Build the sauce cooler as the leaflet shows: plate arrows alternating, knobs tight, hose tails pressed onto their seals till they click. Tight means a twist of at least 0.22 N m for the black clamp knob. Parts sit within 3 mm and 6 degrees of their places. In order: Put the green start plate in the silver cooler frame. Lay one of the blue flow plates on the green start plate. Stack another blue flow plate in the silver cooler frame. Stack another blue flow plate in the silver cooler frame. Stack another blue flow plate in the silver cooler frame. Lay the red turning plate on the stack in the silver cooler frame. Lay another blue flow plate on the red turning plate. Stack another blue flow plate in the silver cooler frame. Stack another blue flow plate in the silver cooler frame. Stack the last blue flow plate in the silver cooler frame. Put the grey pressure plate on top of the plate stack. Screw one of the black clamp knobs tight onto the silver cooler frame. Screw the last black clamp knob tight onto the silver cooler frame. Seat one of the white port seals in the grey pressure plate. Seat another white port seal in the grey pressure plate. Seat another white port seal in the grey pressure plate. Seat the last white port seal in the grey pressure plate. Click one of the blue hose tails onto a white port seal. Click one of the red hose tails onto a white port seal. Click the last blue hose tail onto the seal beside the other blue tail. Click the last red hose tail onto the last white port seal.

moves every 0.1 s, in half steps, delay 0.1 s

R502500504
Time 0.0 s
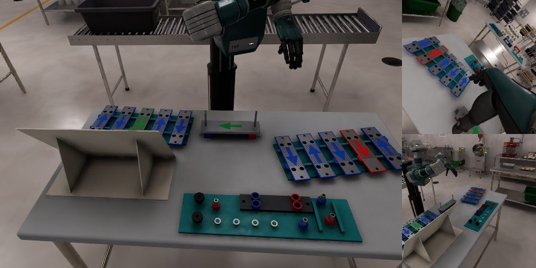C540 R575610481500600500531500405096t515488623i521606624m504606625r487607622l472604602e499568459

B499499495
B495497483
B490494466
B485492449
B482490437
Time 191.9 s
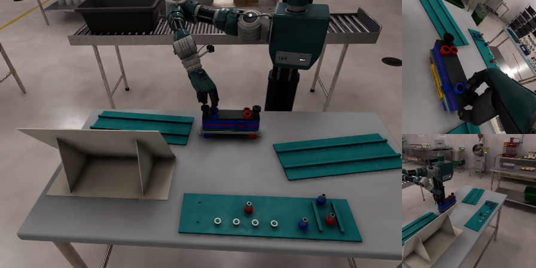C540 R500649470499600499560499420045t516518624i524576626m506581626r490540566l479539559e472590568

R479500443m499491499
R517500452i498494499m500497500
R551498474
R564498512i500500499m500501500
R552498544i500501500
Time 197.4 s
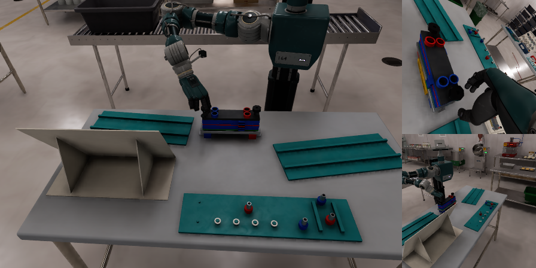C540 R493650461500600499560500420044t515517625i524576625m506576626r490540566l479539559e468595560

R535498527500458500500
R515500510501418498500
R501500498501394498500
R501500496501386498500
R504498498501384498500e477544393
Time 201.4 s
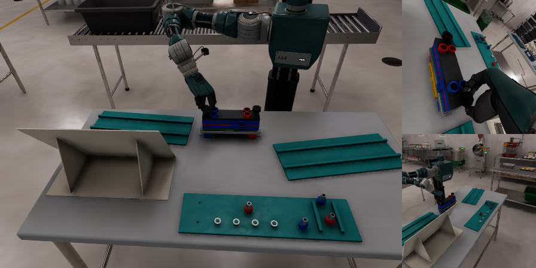C540 R499650466501600500566499425020t504530622i525563625m507567625r490543556l478542551e469597562

R501498498499512502500
R501498498499524502500t525538481i495482493
R501498498499524502500
R501498498500514500500
R504498501i495479492m499484493
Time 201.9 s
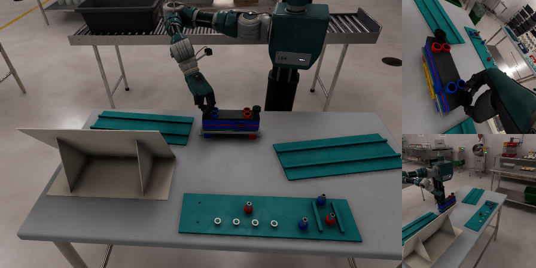C540 R498650465500600499558499418020t506530623i525565625m506565624r490543556l478542551e470596564

R504498501502504501500
Ri495478491m500485493
hold
hold
R506498502500510500500i495476491m500487494
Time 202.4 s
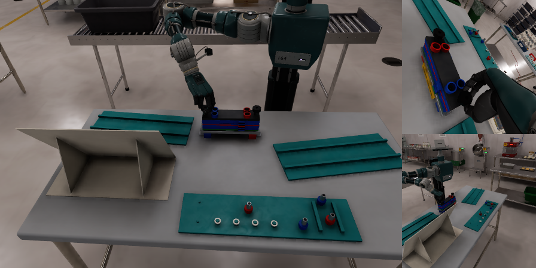C540 R498650465500600499557499418020t507530623i525566625m505563624r490543556l478542551e470596564

R509498505500522500500
R515498507500522500500t519537481i496475490m500495498
R515498507503514500500
R516498505503504500500
hold
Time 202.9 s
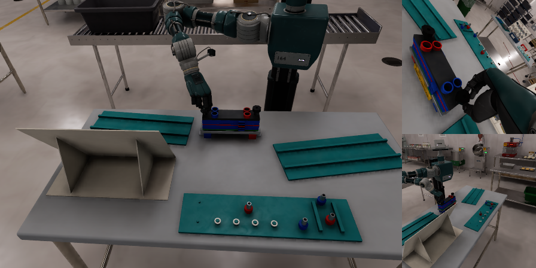C540 R497650465499600499545499411016t511531623i522567625m505558622r490543556l478542551e470595566

Rt518535483i499477491
Rt510518495i500489497m500498500
Rt500499500i499500500m500501500
Ri499501500
Rt502499500i499502500m500502500
Rt504500500i500503500m500501500
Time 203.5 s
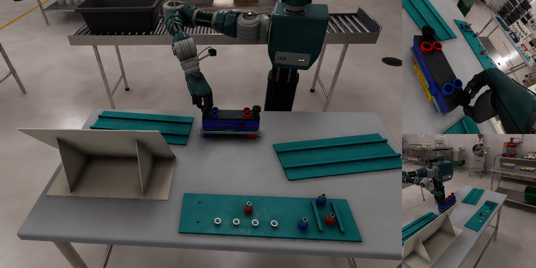C540 R498650465499600499546499411021t507528623i521567625m505560623r490543556l478542551e470595566

Rt505499500i500504500m500502500
R506500505t508492500i501509500m501511501r500499502l500499501
Rt510488500i502511500m501518501r500498506l501498505
Rt508489500i502507500m502517501r500499504l500499504
Rt502496501i501501500m501507501r500497504l500499503
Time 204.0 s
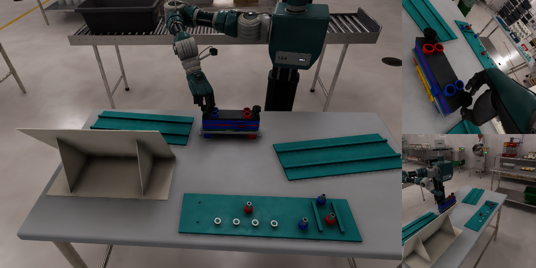C540 R499649465500600499546499411040t513519623i522577625m505572624r490542558l478541553e471595566

Ri501498500m500500501r500498504l501498503
Rt498502501
Rl501499502
Rm500499500r500501502l500500501
hold
Rl500501501
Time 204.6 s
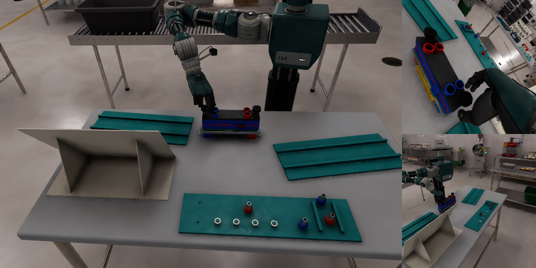C540 R499650465500600499546500411048t515515625i524578625m506578625r490540565l479538558e470595566

hold
Rl500501501
hold
R503496500
R503488500
R502486501
R503492502
hold
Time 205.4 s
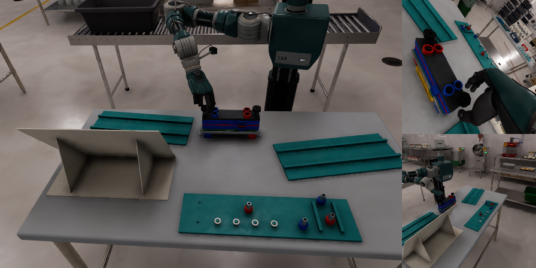C540 R498648465499600499546500411047t515515625i524578625m506578625r490540566l478539559e470595566

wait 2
Rt500499500i499502501m500499500
Rt500493501i498509502m499488495
R503498500t500483501i495519501m499471476
Rt500477499i494521498m500471462
Rt501480497i494517496m502482460
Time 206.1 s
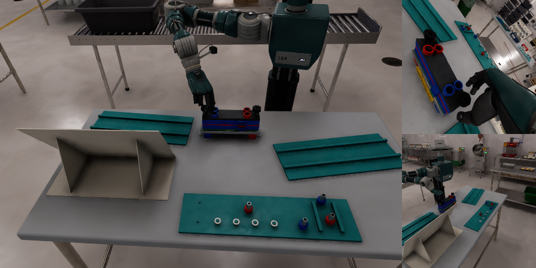C540 R499648465500600499546500411053t515507626i521589627m504562617r490540566l478539559e470595566

Rt500489497m501494478
Rm500497491
Rm500499495
hold
hold
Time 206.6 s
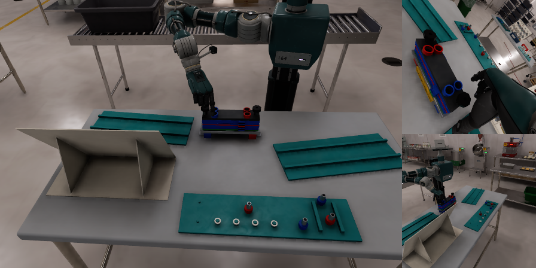C540 R499648465500600499546500411071t515488623i516606624m506543577r490540566l478539559e470595566

hold
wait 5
R507492485500502500500t500508502i499492502
R510488465500506500500t500514502i499486502
R514496437500508500500t501515500i500483497
R517510417500510500500t500512494i500488493
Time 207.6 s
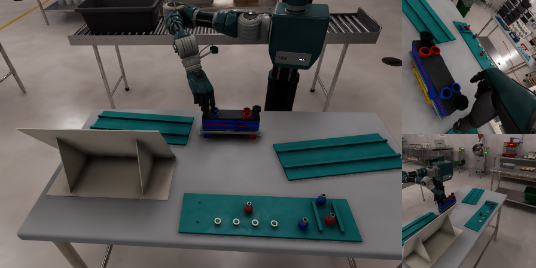C540 R499647462500600499544500410060t515495624i515598625m506543575r490540566l478539559e469596562

R521520399500512500500t500511488i500490486
R522526390500512500500t500513484i501489486
R523530386497512500500t501511488i502490490e487530383
R524528389497514500500t502513493i502490496e496524388
R524524392499514502500t500505498i500499499m500500499
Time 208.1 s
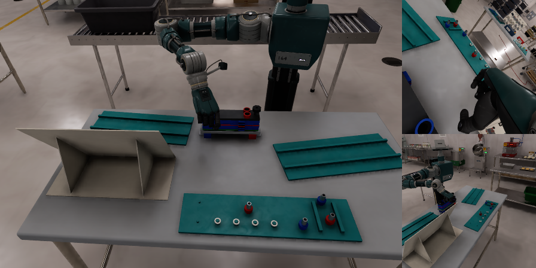C540 R504651437501600501536500407029t516515609i516576608m506543575r490540566l478539559e463604534

R523526393499514502500t500510497i501492497m500500497r500500498l500500498
R524528392499512502500t500501500i500497500m500501500r500500501l501500500
R522528390497512500500m500500501r500500501
R522526390497514500500t501500501l500500501
R522526390499514502500t500505498i501494498m500500499r500500499l500500499
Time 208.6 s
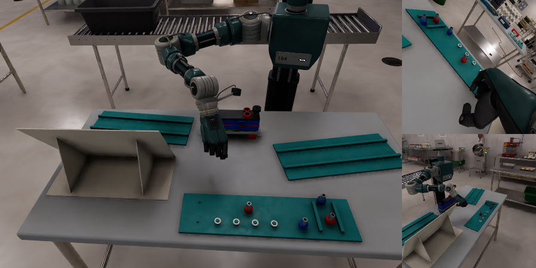C540 R509658408501600501525500403017t517524606i517569607m506544574r490540566l479539559e467611506

R522526390499514502500t500501500i500499500m500501500r499500500l500500501e548516403
R522526390497512500500i500501501m500500501r500500501e554510405
R521526392496512502500t500499501m500500501r500500501l500500501
R520526394499514502500
R519524401499512502500
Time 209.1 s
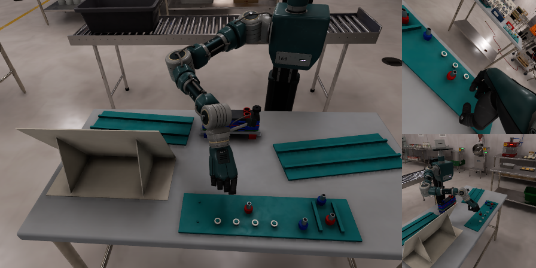C540 R515665380501600501513500401016t517525606i517568608m506544575r490540567l479539560e480615481

R517522414497510500500
R511524440496508502500
R507524465
R502516484499502502500
hold
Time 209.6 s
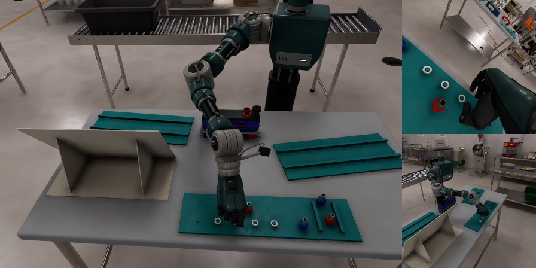C540 R518672360501600500505500400015t517526606i517568608m506544575r490540567l479539560e496618465

hold
hold
R503518502499500502500
R505536504
R505538504
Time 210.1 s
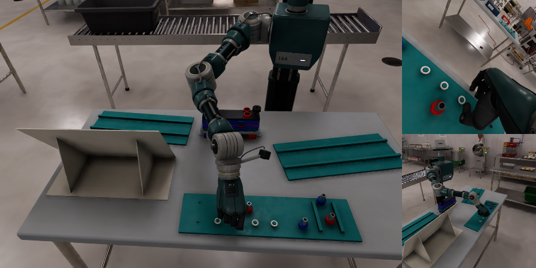C540 R518674359501600500505500400015t517526606i517568608m506544574r490540567l479539560e497619464

R503522502
R503510502
hold
hold
R502498501t500503500i500497500
Rt501505500i501495500
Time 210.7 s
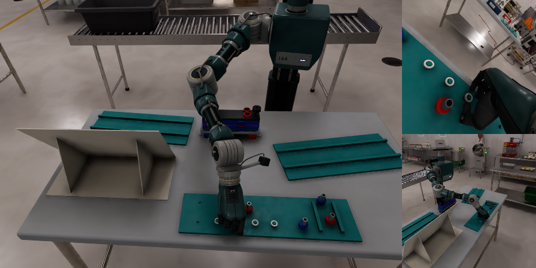C540 R518680360501600500505500400015t517526606i517568608m506544574r490540567l479539560e498622465

Ri501495500
Ri500495500
Ri500495500
Rt500501500i501495500
Rt500502500i501495500
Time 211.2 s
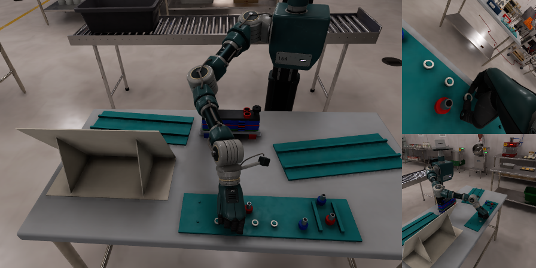C540 R518680360501600500505500400007t518531606i518561608m506544574r490540567l479539560e498622464

Rt500500499i500498499r500500499l500500499
Rt500503498i500497497m500500497r500500497l500500498
Rt500504498i500496497l501500497
Rt500505498i501494497m500500497r500500497
R502490504m500500497r500500497l501501497
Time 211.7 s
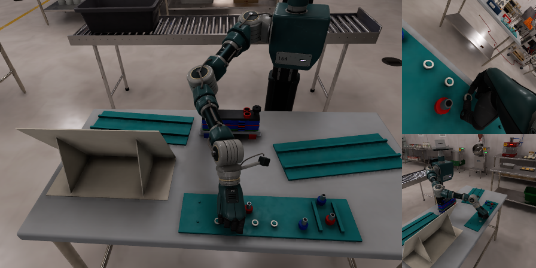C540 R518680360501600500505500400006t518531606i518560608m506544572r490540564l479539558e498622464

R501480511m500500497r500500497
R499472530499496502500m500500497r500500497l500500498e467484522
R497472556499490502500m500500497r500500497l500500498
R494470582500486500500
R493468599501482498500m500500497r500501497l500501498
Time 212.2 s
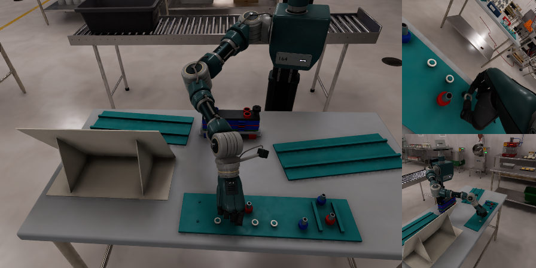C540 R518675365500600499508499400006t518532607i518560608m506544568r490540560l479540554e491620469

R492464608501480498500
R492464613503478500500m500500497l500501498e435480586
R492464613502478501500e442474587
R492464613502478501500m500501498r500501499l500501499
R492464613501480498500
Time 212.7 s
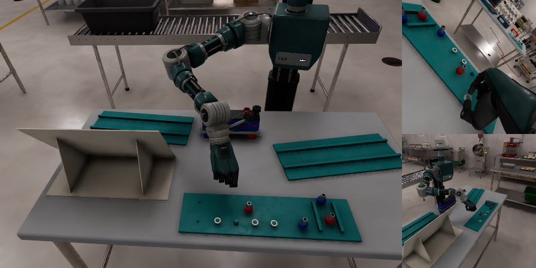C540 R515667392499600499525499403006t518532607i518560608m506544563r490541557l478541552e473615491

R492464613501480498500
R492464613503478500500r499502499
R492464613503478500500
R492464613503478500500
R492464613503480500500
